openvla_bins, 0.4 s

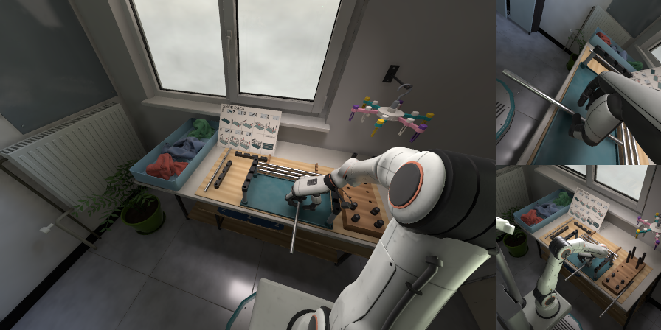R 243 199 777, 0 74 68, -94 -23 24, 9, tips 24 45 154, 25 88 156, 9 62 106, -14 57 94, -30 56 85. Base. Camera 731, 0 -73 -68

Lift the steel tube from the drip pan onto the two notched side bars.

128 136 135 128 128 128 16 128 128 128 128 128 128 128 128 128 128 128 128 128 128 128 128 128 128
